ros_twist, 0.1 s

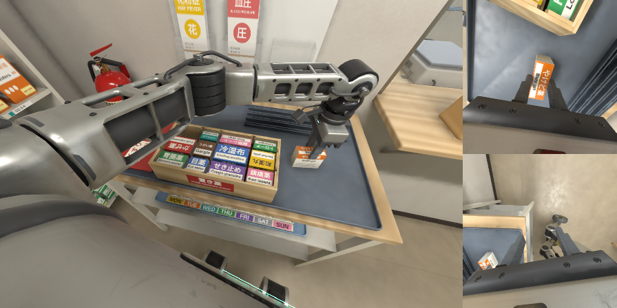R 288 -350 196, 0 -1 -100, -90 -43 0, 62. L 488 -62 74, 0 0 -100, 94 33 0, 32. Base. Head 23 52. Camera 109 30 450, 57 24 -79, 40 -92 0

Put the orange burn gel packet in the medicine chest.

right_twist: {linear: {x: 0.000, y: 0.000, z: 0.000}, angular: {x: 0.00, y: 0.00, z: 0.00}}
right_gripper: {position: 0.062}
left_twist: {linear: {x: 0.000, y: 0.000, z: 0.090}, angular: {x: 0.00, y: 0.00, z: 0.00}}
left_gripper: {position: 0.029}
cmd_vel: {linear: {x: 0.000, y: 0.000}, angular: {z: 0.00}}
head: {pan: 0.00, tilt: 0.00}
